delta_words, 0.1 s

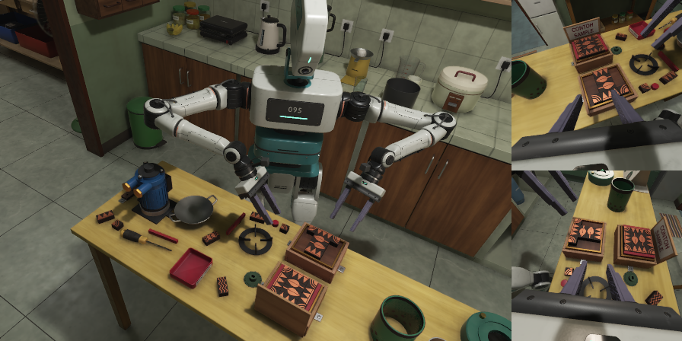R 119 894 821, 54 78 -32, -51 0 -86, 47. L 365 902 817, -45 75 -49, -74 0 67, 69. Base. Camera 1056, 4 65 76, 100 -7 0

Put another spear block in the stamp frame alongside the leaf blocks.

R left 52 up 9 away 5 tipaway 1 tipleft 2 L left 25 near 3 tipaway 1 ccw 2 tipright 1 B500500500
